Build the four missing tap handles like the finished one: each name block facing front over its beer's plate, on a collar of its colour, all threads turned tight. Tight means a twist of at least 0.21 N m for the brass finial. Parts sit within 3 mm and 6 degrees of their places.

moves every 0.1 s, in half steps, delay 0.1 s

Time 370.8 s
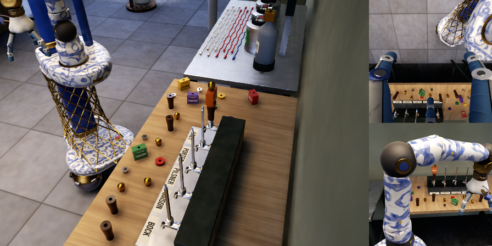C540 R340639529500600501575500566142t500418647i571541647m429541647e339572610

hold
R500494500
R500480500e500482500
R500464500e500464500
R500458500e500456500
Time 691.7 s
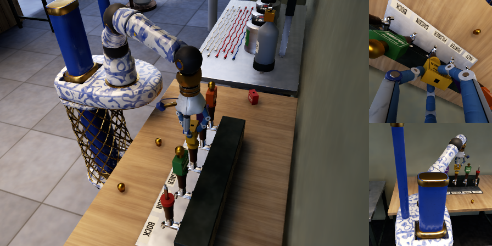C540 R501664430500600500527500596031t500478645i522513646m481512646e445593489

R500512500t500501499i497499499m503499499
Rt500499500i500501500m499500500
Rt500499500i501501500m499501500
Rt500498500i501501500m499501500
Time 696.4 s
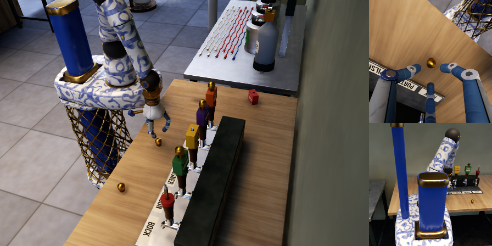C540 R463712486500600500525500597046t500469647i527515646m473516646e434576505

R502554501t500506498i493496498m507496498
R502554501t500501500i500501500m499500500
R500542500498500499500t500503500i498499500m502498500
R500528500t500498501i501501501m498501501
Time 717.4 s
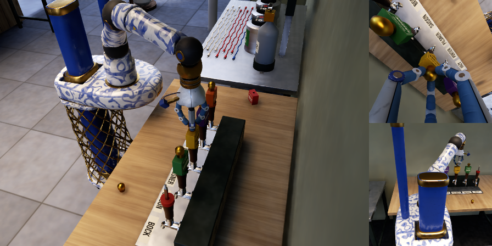C540 R501658433500600500508500600024t500481646i518509647m483511646e444591491

R500498500500606500500t500509496i489495494
R500498500503606499500i489495495
R500498500503606499500
R500498500500606500500
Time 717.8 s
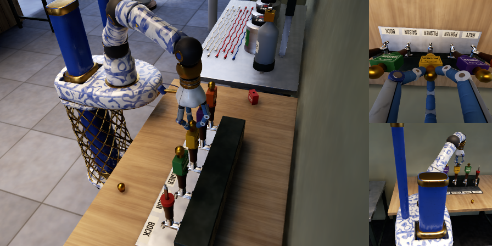C540 R501658433501600501578499562023t500481646i517509646m483510646e447589493

R500498500500606500500
R500498500502606501500
R500500500502604501500
R500500500501604498500
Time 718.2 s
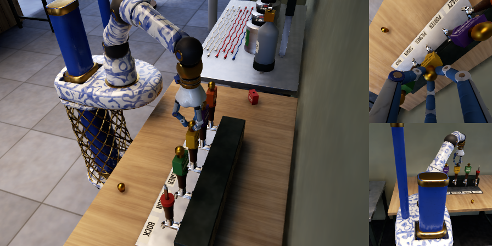C540 R501658433500600500599500486023t500481646i517509646m483510646e450588496

R500498500501606498500
R500498500502606501500
R500500500502606501500
R500500500501606498500
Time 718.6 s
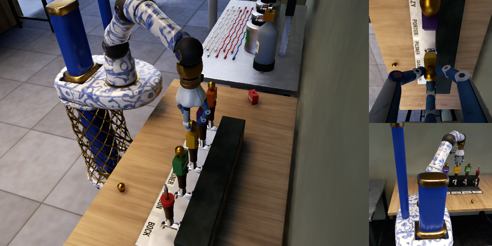C540 R501658433500600500558500418023t500481646i517509646m483510646e453588498

R500500500501604498500m509491495
R500500500500604500500
R500500500502606501500
R500500500502606501500
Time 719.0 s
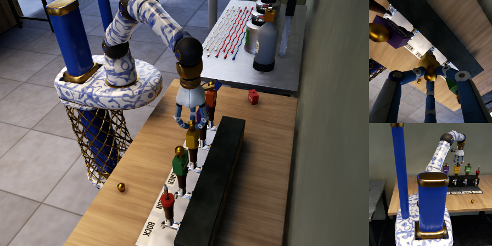C540 R501658433500600500480500402023t500481646i517510646m483510646e456587501

R500500500500604500500
R500500500500606500500e507498508
R500500500501604498500
R500500500501604498500
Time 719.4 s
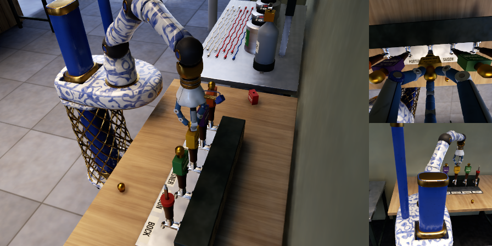C540 R501658433500600500415500447023t500481646i517510646m483509646e459588503

R502500501502606501500
R502500501502606501500
R502500501500606500500
R502500501500602500500t500506497i492496496m507494496
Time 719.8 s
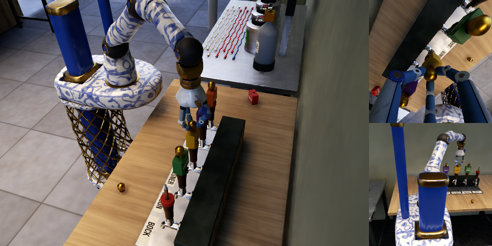C540 R501658433500600500406500535023t500481646i517510646m483509646e463589505

R502500501501590498500t500502499i497498499m502498499
R502500501501572498500t500499500i501500500m499500500
R500500500500540500500i501501500m499500500
Rt500498500i501501500m498500500
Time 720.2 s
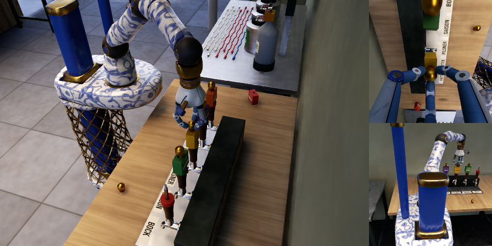C540 R501658433501600500435500576026t500479646i518510647m482510646e465589506

R500500500500502500500t500498500i501502500m498501500
Rt500497500i502502500m497501500
Rm498501500
R500500500500494500500
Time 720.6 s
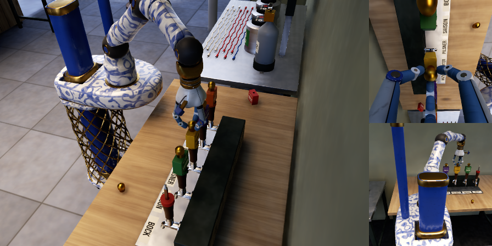C540 R501658433501600500437500578030t500477646i520512647m480511646e465589506

R500500500500470500500t500499500m499501500
R500498500500442500500t500499500
R500498500499418502500
R499500502499402502500
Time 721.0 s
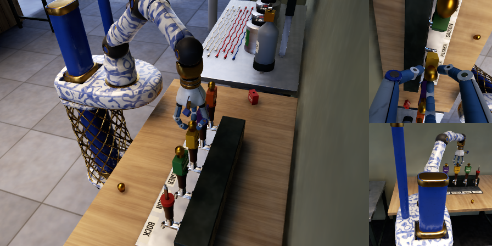C540 R501658433500600500416500554033t500476646i521512647m478512646e464589506

R500500500498396499500
R498498499498394499500
R497498501500394500500
R500500500500396500500
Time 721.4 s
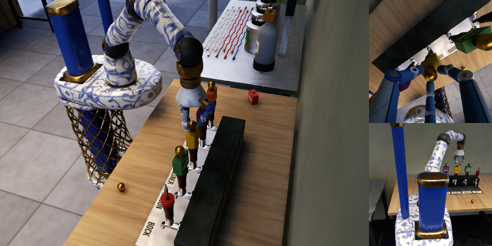C540 R501658433500600500403500478033t500475646i521512647m478512646e461588504

R500500500498394499500
R500500500498394499500
R500500500497394501500
R500500500499394502500
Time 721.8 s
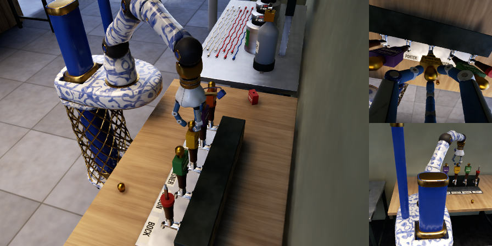C540 R501658433501600500449500414033t500475646i521512647m478512646e458587502

R500498500500394500500e480502486
R498498499500396500500
R498500499498396499500
R500500500498394499500
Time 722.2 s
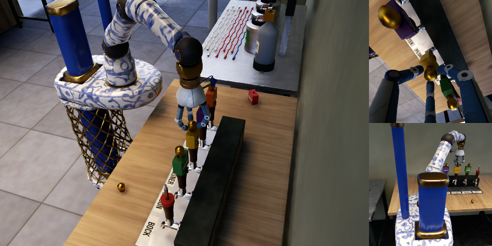C540 R501658433500600500528500404033t500475646i521512647m478512646e455587500

R500498500499394502500
R500500500499396502500
R500500500500394500500
R500500500500394500500
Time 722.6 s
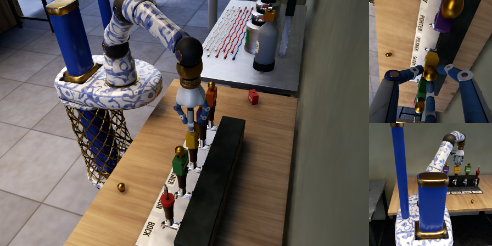C540 R501658433500600500589500454033t500475646i521512647m478512646e452588498

R500500500498394499500
R500500500498394499500
R499500502497396501500
R500500500497396501500
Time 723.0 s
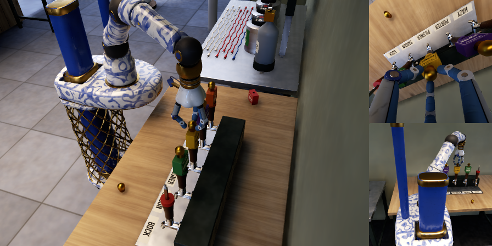C540 R501658433501600500594499533033t500475646i521512647m478512646e449588495

R500500500499394502500e483508483
R498500499500394500500t500502500i497498500m502499500
R498500499500394500500t500505500i495497500m504498500
R499500502498394499500m504498500
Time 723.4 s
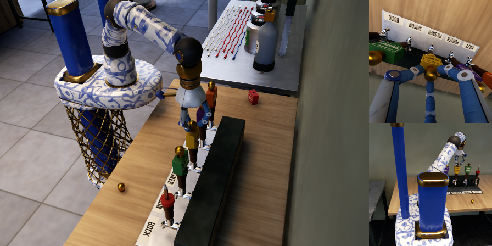C540 R501658433500600500541499591032t500476646i520512647m479512646e446589492

R502498501498396499500t500505500i495497500m504498500
R500498500497398501500t500501500i499499500m504498500
R500500500499410502500t500502499i496498498m503499499
R500502500500434500500t500505497i492494495m508497496
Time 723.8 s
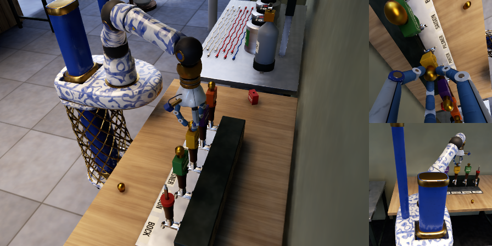C540 R501658433500600500464500593025t500479647i517511648m481510647e443591490

R500500500500488500500t500509496i489492494m511495494
R500500500500544500500m511495494
R500500500501582498500
R500498500501600498500
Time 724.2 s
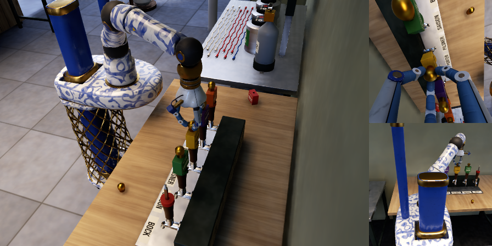C540 R501658433500600500478500598023t500480646i517509646m483510646e443591490

R500498500502606501500m509494496
R500498500502606501500
R500498500500606500500
R500500500500606500500
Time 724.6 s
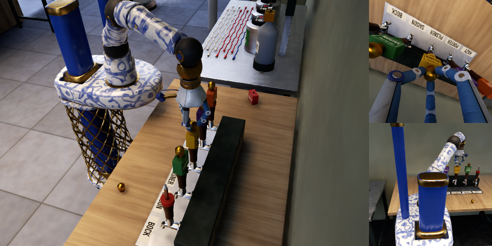C540 R501658433500600500547500588023t500480646i517509647m483510646e446589493

R500500500503606499500
R498498499503606499500e508500506
R500498500500604500500
R500500500500604500500i488494494m509493495
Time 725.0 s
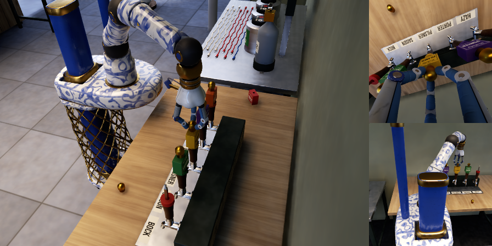C540 R501658433500600500596500527023t500480646i517509647m483510646e448588495

R500500500503606499500
R500500500503606499500
R500500500500606500500
R500500500500606500500
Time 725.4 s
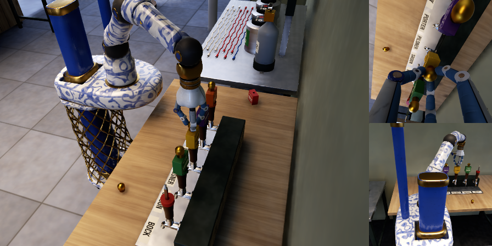C540 R501658433500600500580500440023t500480646i517510647m483510646e452588498

R500500500503604499500
R500498500503606499500
R500500500500606500500
R500500500500604500500
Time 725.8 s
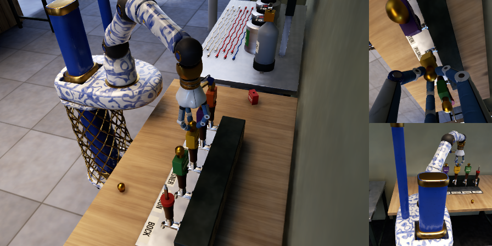C540 R501658433500600500521500402023t500480646i516510646m483510646e455588499

R500500500500606500500
R500500500502606501500
R499500502503606499500
R500500500501606498500
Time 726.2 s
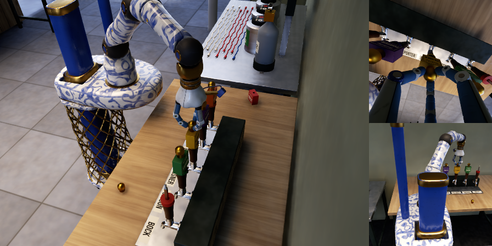C540 R501658433500600501444500417023t500480646i516510646m483510646e458588502

R502500501500604500500e508500506
R502500501500606500500
R500500500500606500500
R502500501502604501500
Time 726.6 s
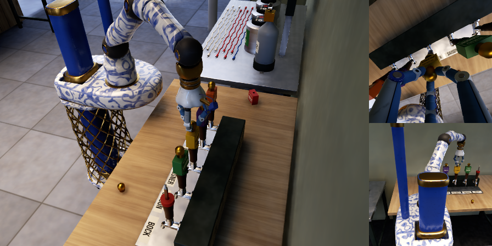C540 R501658433500600500401500484023t500480646i516510646m483510646e460588503

R502500501503604499500
R502500501501604498500t500506498i492495496m507494497
R502500501500590500500t500502499i497498499m502498499
R502500501502570501500t500499500i501500500m499500500
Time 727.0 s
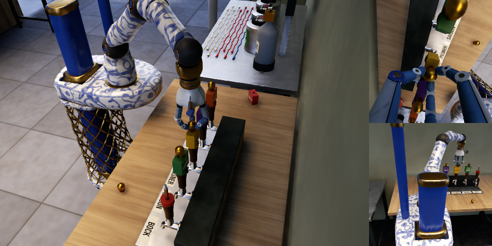C540 R501658433501600500419500559023t500480646i517510646m483510646e464589505

R502500501500540500500t500498500i501501500m499501500
R500500500500514500500t500498500m498501500
Rt500497500i501502500m498501500
Rm498501500
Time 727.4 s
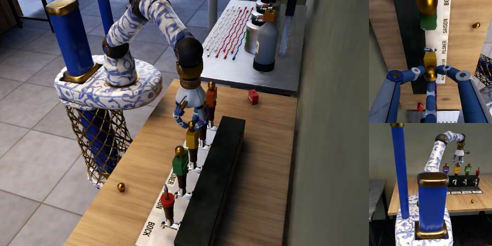C540 R501658433500600500437500578028t500478646i519511647m481511646e465589506

R500500500500494500500
R500500500500470500500i502501500m499500500
R500500500500442500500t500499500m499500500
R498500499497418501500
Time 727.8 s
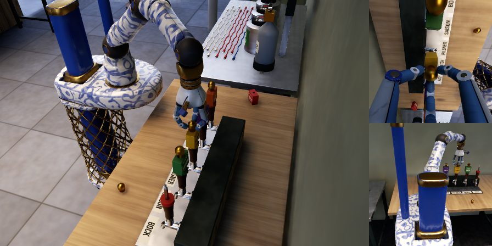C540 R501658433500600501425500566031t500476646i520512647m480512646e465589506

R500498500497402501500m499501500
R499498502500396500500
R498500499500394500500
R498500499498396499500
